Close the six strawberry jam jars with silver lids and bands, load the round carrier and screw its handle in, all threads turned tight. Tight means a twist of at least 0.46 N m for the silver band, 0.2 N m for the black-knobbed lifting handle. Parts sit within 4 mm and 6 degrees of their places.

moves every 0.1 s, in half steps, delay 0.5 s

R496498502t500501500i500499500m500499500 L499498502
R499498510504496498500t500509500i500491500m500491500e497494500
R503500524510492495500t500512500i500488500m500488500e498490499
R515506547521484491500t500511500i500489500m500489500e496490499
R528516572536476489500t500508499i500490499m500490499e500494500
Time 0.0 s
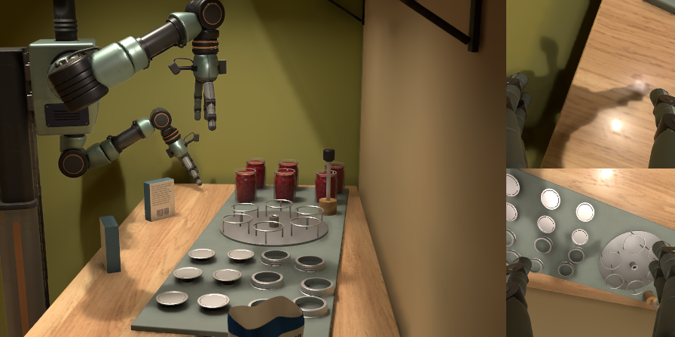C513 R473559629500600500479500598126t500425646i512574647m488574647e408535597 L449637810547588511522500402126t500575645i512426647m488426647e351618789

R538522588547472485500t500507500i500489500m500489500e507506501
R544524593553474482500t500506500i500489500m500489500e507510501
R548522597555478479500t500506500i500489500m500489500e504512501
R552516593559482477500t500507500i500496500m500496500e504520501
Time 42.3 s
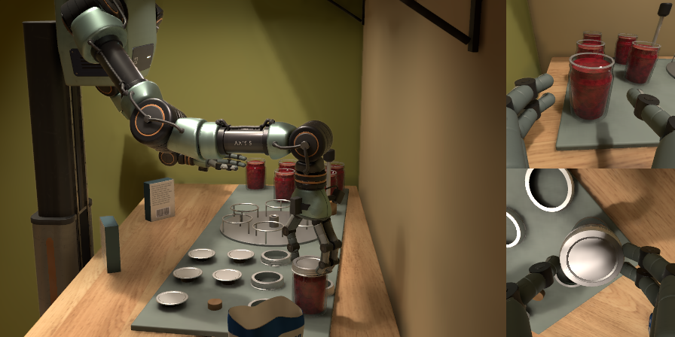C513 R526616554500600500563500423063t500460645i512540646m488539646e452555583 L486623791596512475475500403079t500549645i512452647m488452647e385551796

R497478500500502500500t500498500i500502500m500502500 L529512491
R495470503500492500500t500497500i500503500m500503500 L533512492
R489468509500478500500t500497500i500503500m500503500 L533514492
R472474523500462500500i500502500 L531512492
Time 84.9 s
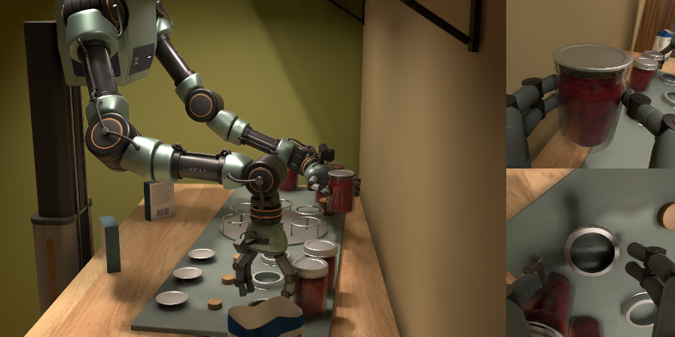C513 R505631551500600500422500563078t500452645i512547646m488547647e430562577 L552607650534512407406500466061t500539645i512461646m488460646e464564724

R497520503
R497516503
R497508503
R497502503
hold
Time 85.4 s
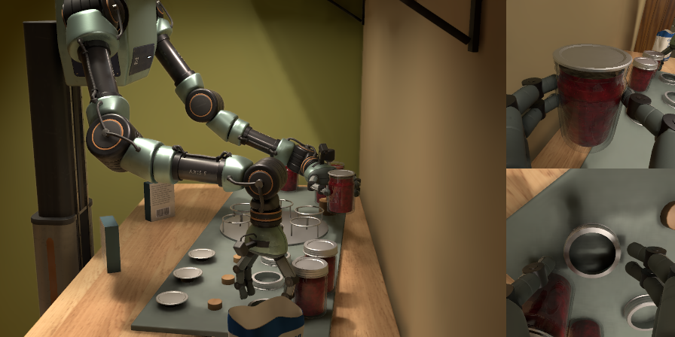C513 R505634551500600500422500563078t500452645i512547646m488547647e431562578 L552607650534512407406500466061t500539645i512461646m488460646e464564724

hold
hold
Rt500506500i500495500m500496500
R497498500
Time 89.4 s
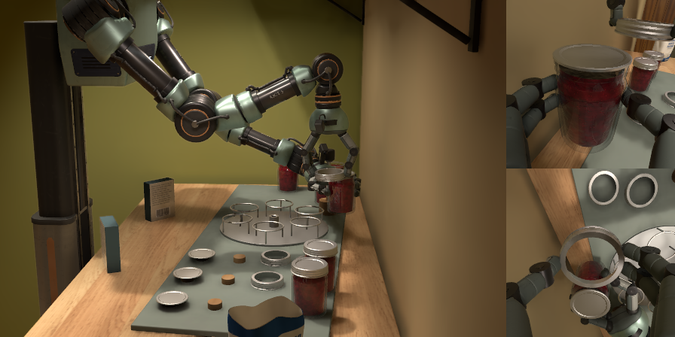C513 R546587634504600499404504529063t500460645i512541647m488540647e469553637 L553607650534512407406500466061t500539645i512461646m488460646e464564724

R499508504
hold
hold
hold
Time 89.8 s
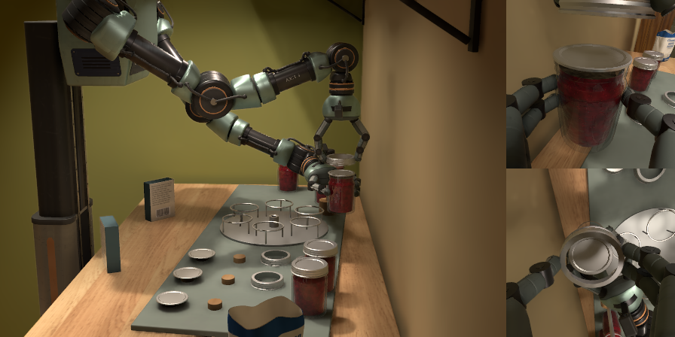C513 R553584649501600499401501514063t500460645i512541647m488540647e475544643 L553607650534512407406500466061t500539645i512461646m488460646e464564724

hold
R496498499
R495498496
hold
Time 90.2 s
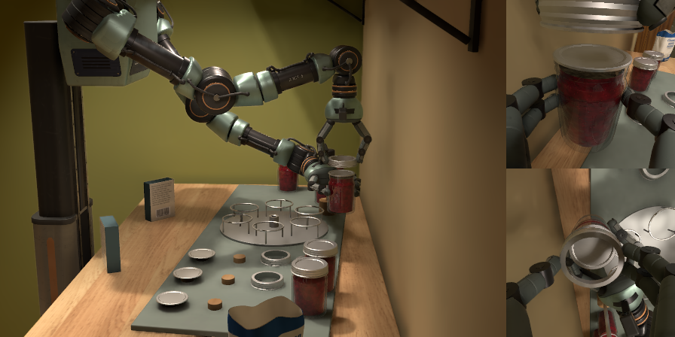C513 R554586650501600499401501512063t500460645i512541647m488540647e475544643 L553607650534512407406500466061t500539645i512461646m488460646e464564724

hold
hold
R496506502
R496514502
R496518502
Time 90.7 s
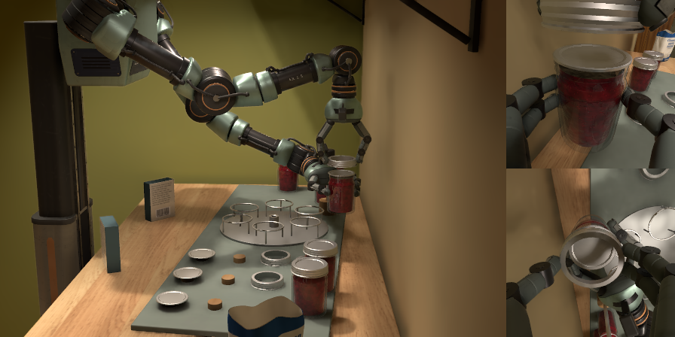C513 R554586650501600499401501512063t500460645i512541647m488540647e475544642 L553607650534512407406500466061t500539645i512461646m488460646e464564724

R497520500
R497520500
R496518499
R496512499
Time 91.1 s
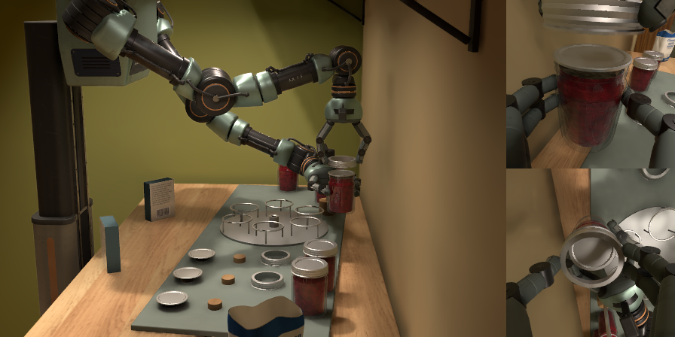C513 R553587650501600499401501512063t500460645i512541647m488540647e475545642 L553607650534512407406500466061t500539645i512461646m488460646e464564724

R497506500
hold
hold
R496498502500504500500
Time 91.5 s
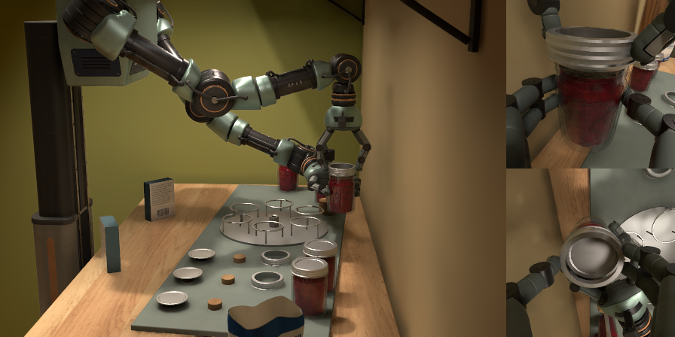C513 R554592650501600499401501512063t500460645i512541647m488540647e474546642 L553607650534512407406500466061t500539645i512461646m488460646e464564724

R497500500500524500500
R496500499501548498500
R496500499501566498500
R496500499500576500500
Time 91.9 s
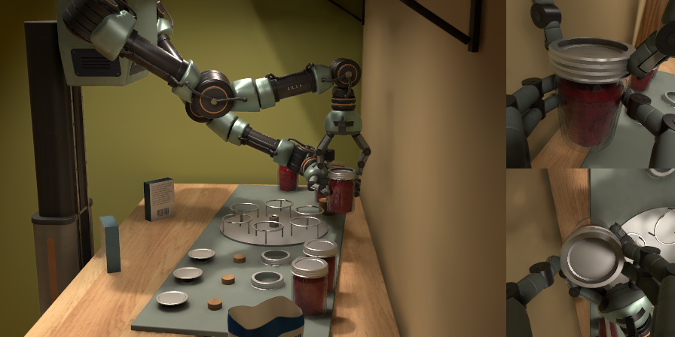C513 R554593650501600499401501512063t500460645i512541647m488540647e474546642 L553607650534512407406500466061t500539645i512461646m488460646e464564724

R497500500500578500500
R497500500500578500500
R496500502500580500500
R494500500501580498500
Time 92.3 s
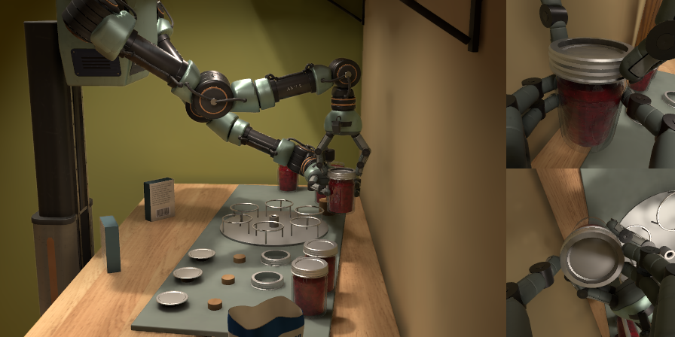C513 R554594650501600500409501542063t500460645i512541646m488540647e474546642 L553608650533512407406500466061t500539645i512461646m488460646e464564724

R494500500501578498500
R496500502500578500500
R496500502500578500500
R496500502501580498500
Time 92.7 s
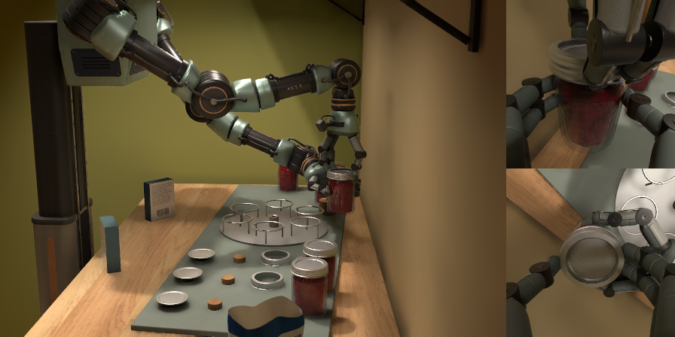C513 R554594650501600499449501586063t500460645i512541646m488540647e474546642 L553607650533512407406500466061t500539645i512461646m488460646e464564724

R496500502501578498500
R496498502500578500500
R496498502500580500500
R497500500501580498500
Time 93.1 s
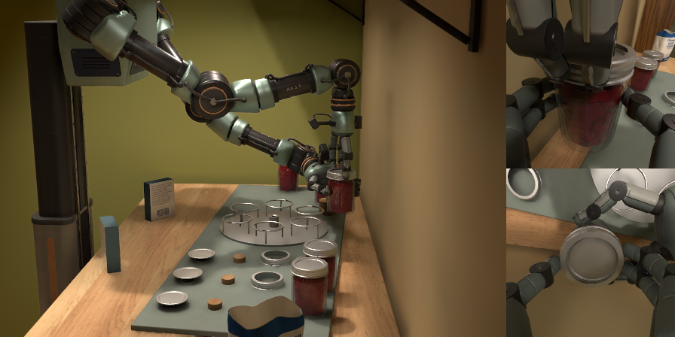C513 R553594650501600499505501600063t500460645i512541647m488540647e474546642 L553607650533512407406500466061t500539645i512461646m488460646e464564724

R497500500501578498500
R496500502501580498500
R496498502501578498500
R496498502500578500500
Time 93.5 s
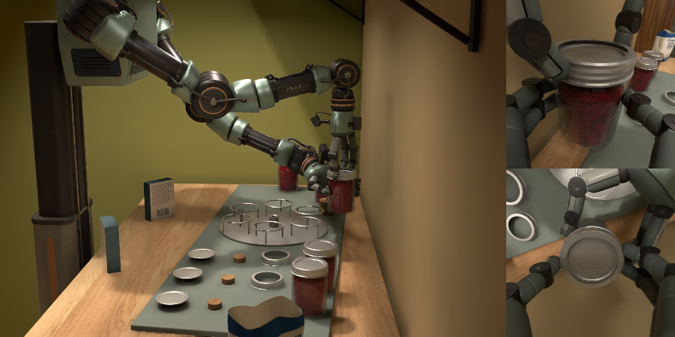C513 R553594650500600499554501584063t500460645i512540647m488540647e474546642 L553607650533512407406500466061t500539645i512461646m488460646e464564724

R497500500500578500500
R499500502500578500500
R499498502501578498500
R497498500500580497500
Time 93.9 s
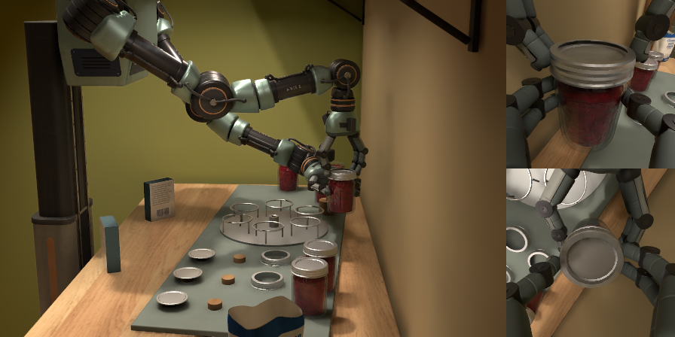C513 R553594650500600499594500533063t500460645i512540647m488540647e474546642 L553607650533512406406500466061t500539645i512461646m488460646e464564724

R496500502500580500500
R497500503500578500500
R499498502501580498500
R497500500501578498500
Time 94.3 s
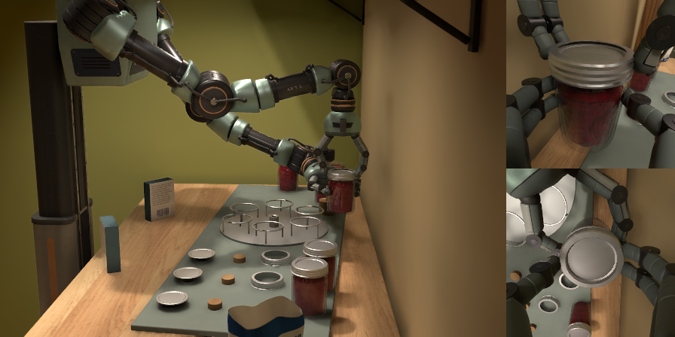C513 R553594650500600499598500483063t500460645i512540647m488540647e474546642 L553607650533512407406500466061t500539645i512461646m488460646e464564724

R497500500500580500500
R497500500500578500500
R499500502501578498500
R499500502501578498500
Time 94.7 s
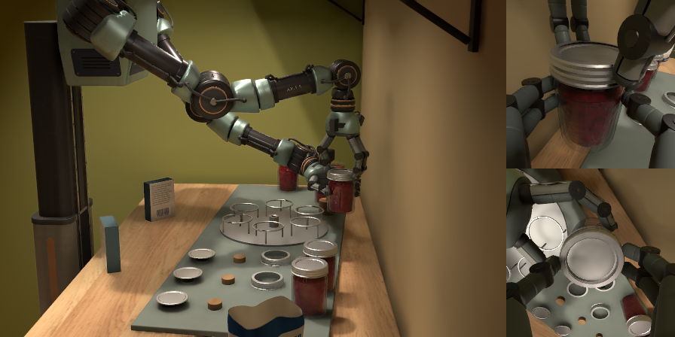C513 R553594650500600500566499425063t500460645i512541647m488540647e474546642 L553607650533512407406500466061t500539645i512461646m488460646e464564724

R497498500500580500500
R497498500500574500500
R497500500500568500500
R497500500501556498500
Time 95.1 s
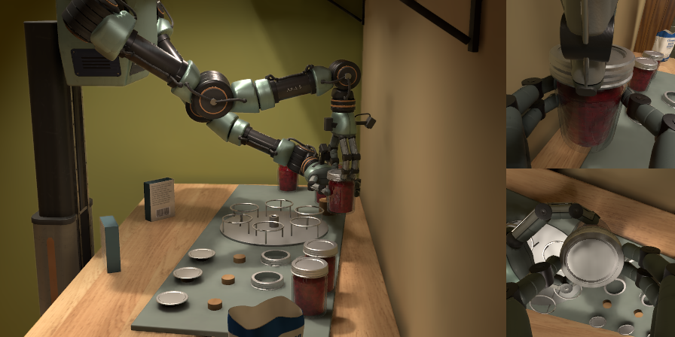C513 R553595650500600500513500401063t500460645i512541646m488540647e474546642 L553607650533512407406500466061t500539645i512461646m488460646e464564724

R497500500501544498500
R497500500500536500500
R497500500500536500500
R497500500500536500500
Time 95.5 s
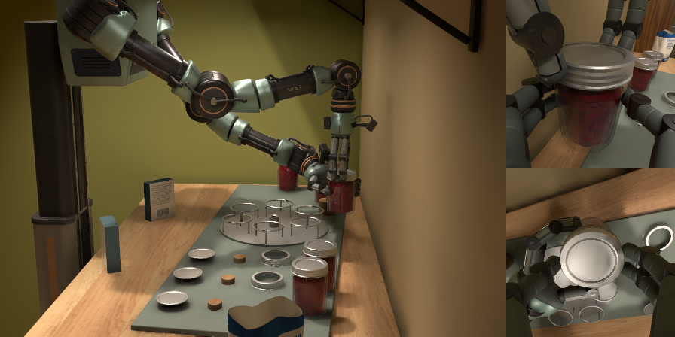C513 R553595650500600500459500409063t500460645i512541646m488540647e474546642 L553607650533512407406500466061t500539645i512461646m488460646e464564724

R497500500500536500500 Lt500466490i500533492m500533492
R497498500500492500500 L497496500500500500500
R496498499 L497496500500498500500
hold
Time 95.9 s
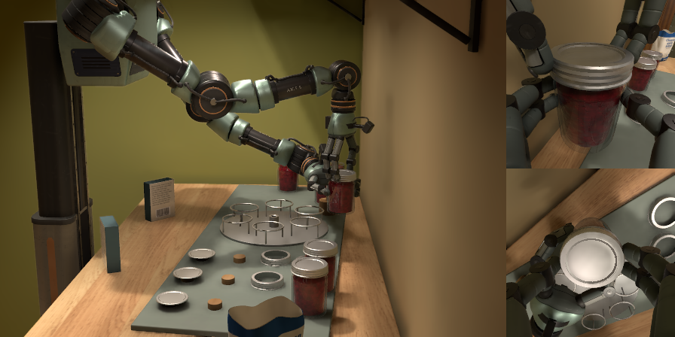C513 R553595650501600500434500425063t500460645i512541646m488540647e474546642 L552607650532512406405500468061t500538644i512460647m488459647e465564724

hold
L494496500
Rt500534490i500472494m500473495 Lt500477495i500522496m500522496
R497496500t500537488i500470493m500471494 L496496502t500494500i500505500m500505500
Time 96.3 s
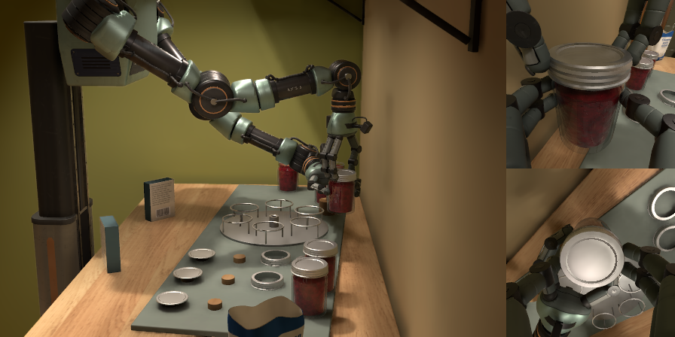C513 R554595650501600500433500426063t500460645i512541647m488540647e474546642 L553607650531512406405500469061t500538645i512460647m488459647e466563724

Ri500469493 L496494502t500501500i500499500m500499500
R497494500 L496492502t500502500i500498500m500498500
R498494496500498500500 L493494505t500503500i500497500m500497500
R499498483500492500500 L490498515t500506500i500495500m500495500
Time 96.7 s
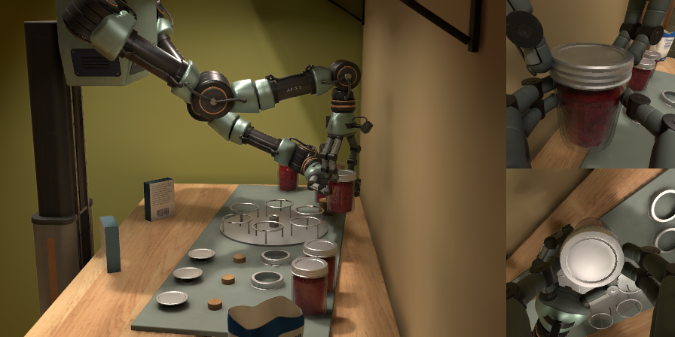C513 R553595650500600500433500426063t500460645i512541647m488540647e474546642 L552607650532512406405500468062t500538645i512460647m488459647e465563724

R492502464498484499500 L484504534t500508500i500493500m500493500
R476508439500474500500 L472504560500496500500i500496500m500496500
R459512422500466500500 L461504582498494499500i500499500m500499500
R444516415500464500500 L451506597498490499500m500501500
R436518415500466500500 L447504602498486499500
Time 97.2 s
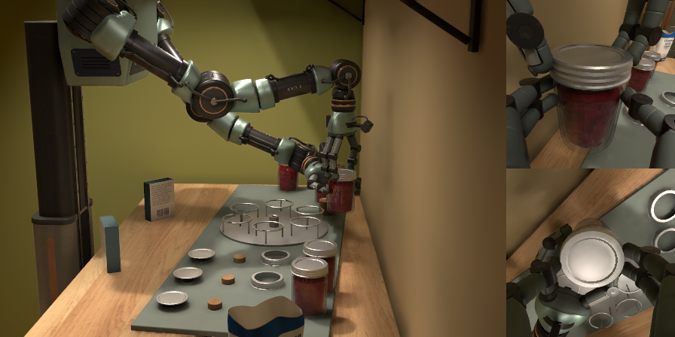C513 R554594649500600500434500425063t500461645i512541647m488540647e474546641 L552607651532512406405500468068t500542645i512456647m488456647e463565725

R431520414500466500500 L444508608498484499500
R431520417500466500500 L446508606498482499500
R433520416500466500500 L444510608497480500500
R434516417500466500500 L447510605497480500500
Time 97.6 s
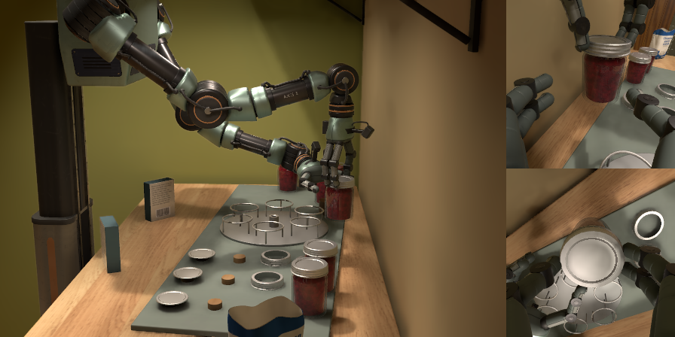C513 R548597636501600500451500413063t500461645i512541647m488540647e467556633 L546608665535512407406500465080t500549645i512452647m488451647e449574733

R437512414500466500500 L445510603500478500500
R438510412499468502500 L444508605500474500500
R442506411499468502500 L446508606498474499500
R445502408499466502500 L447508607498474499500
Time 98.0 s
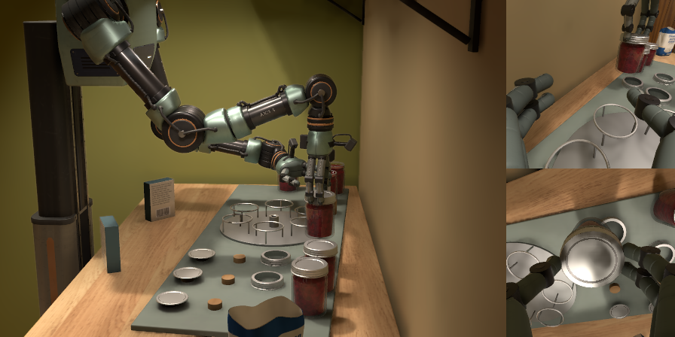C513 R535601619501600500472501404063t500461645i512541647m488540647e458565624 L536610686545512411411500455080t500549645i512452647m488452647e434579743

R450498404500466500500 L450508607500472500500
R457498402502466501500 L453508607500472500500
R461496398499466502500 L458508607500472500500
R467498400499466502500 L465508605500472500500t500500501
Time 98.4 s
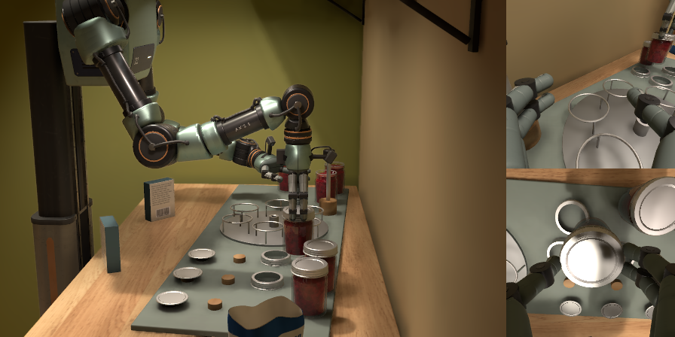C513 R520605598501600500500500400063t500461645i512541647m488540647e442570602 L523612712561512422421500438080t500549645i512452647m488452647e410578763

R473502403500466500500 L470510609500474500500
R481508412500466500500 L476510611498476499500
R485520429498466499500 L483510615498476499500
R491530450498470499500 L491510614500478500500
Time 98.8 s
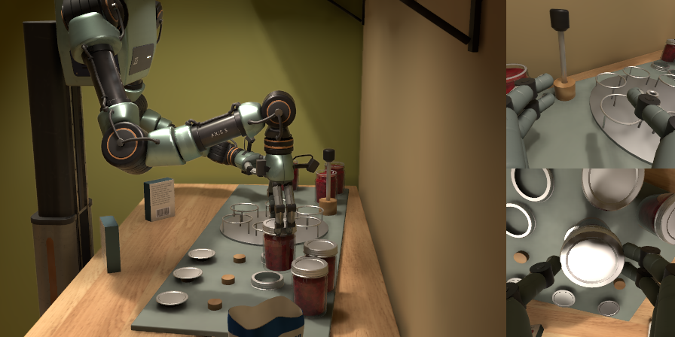C513 R510605577500600501526501403063t500461645i512541647m488540647e432564582 L513614736575512435435500424080t500549645i512452647m488452647e397569779

R494536474500480500500 L502512608498482499500
R497532492500488500500 L511514591498486499500
R499524502 L517514570500490497500
R499514502 L519514548501492498500
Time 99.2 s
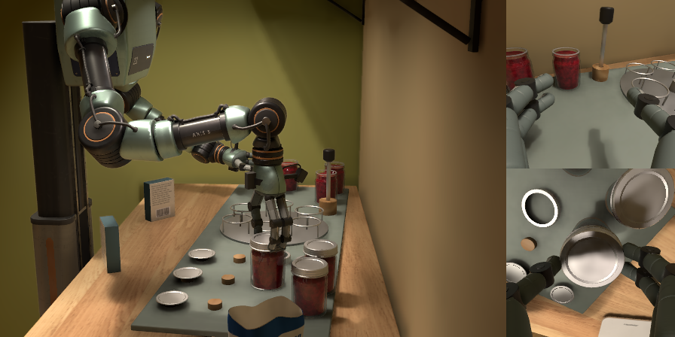C513 R505607556500600501550501413063t500461645i512541647m488540647e427557571 L507617760586513450450500413080t500549646i512452647m488452647e394561790

R497504500 L516514522
L510510506
hold
hold
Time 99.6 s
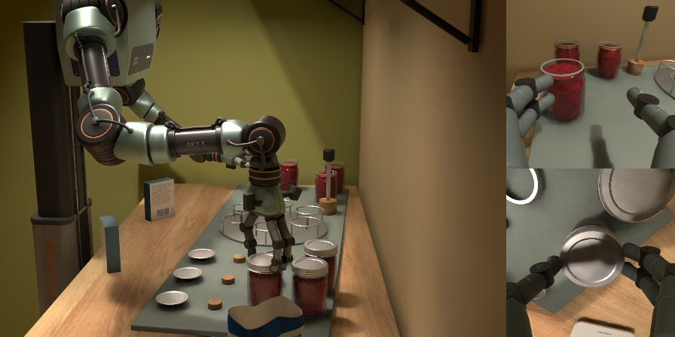C513 R504614551500600501561501421063t500461645i512541647m488540647e427557571 L508619780591513460460500409080t500549646i512452647m488452647e397558795

hold
hold
hold
L499500502
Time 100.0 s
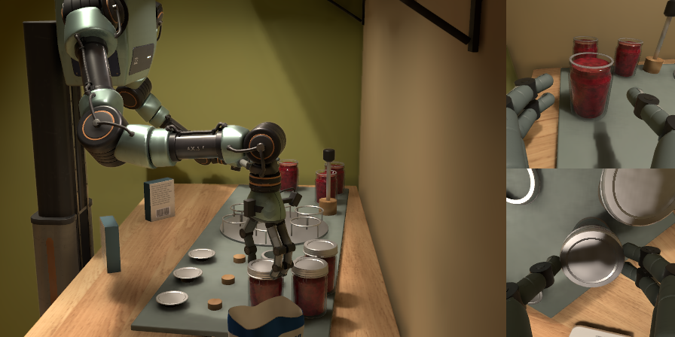C513 R504616551500600500561500421063t500461645i512541646m488540647e427558572 L512622786592512463463500407080t500549646i512452647m488452647e402561794

L502500501
hold
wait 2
R497498500500498500500t500525494i500479496m500481497 L503502497498498499500
R497496500500496500500t500506500i500495500m500495500 L509504492
